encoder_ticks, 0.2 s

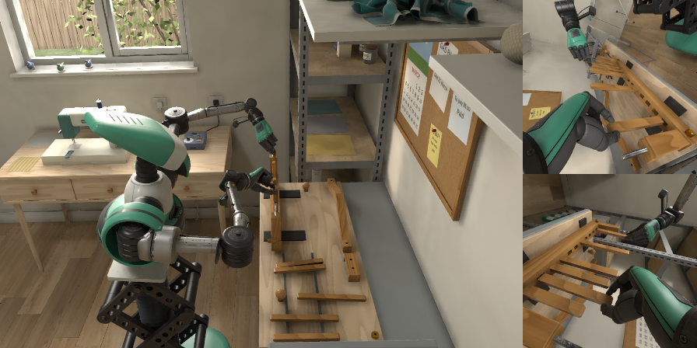R joints 89 7 -88 110 24 -65 4, 440 208 236, 86 2 -52, -2 100 1, 6, tips 15 32 125, 15 62 126, 7 44 67, -10 41 60, -21 40 54. L joints 43 98 -38 80 143 -76 -124, 441 523 233, 55 -1 -83, 2 100 0, 8, tips 16 -29 125, 16 -60 126, 6 -43 68, -10 -41 60, -21 -40 55. Torso joints 279. Base. Camera 424 -1223 1185, -2 85 -52, 100 0 -3
3064,2126,1051,3300,2318,1310,2091,6,15,32,125,15,62,126,7,44,67,-10,41,60,-21,40,54,2534,3167,1617,2953,3672,1182,643,8,16,-29,125,16,-60,126,6,-43,68,-10,-41,60,-21,-40,55,279,0,0,2048

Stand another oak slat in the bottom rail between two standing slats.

3057,2125,1042,3304,2298,1308,2098,0,15,39,123,16,55,124,6,44,66,-10,41,60,-21,40,54,2534,3168,1616,2953,3672,1182,642,0,17,-36,124,17,-54,125,6,-43,68,-10,-41,60,-21,-40,55,279,0,0,2048
